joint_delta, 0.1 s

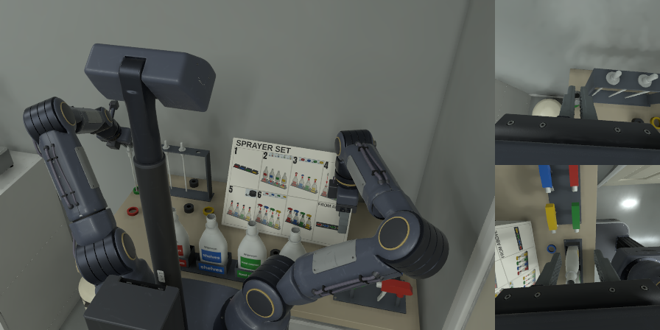R joints -68 -26 -54 113 -40 90 107, 299 -329 1137, 0 0 -100, -100 -4 0, 52. L joints 24 25 2 87 0 24 -31, 604 423 1068, 64 0 -77, 0 -100 0, 8. Torso joints 572. Base. Camera -577 -304 1891, 80 20 -57, 24 -97 -1

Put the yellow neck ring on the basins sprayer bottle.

L512461507561506481490492 B500500500
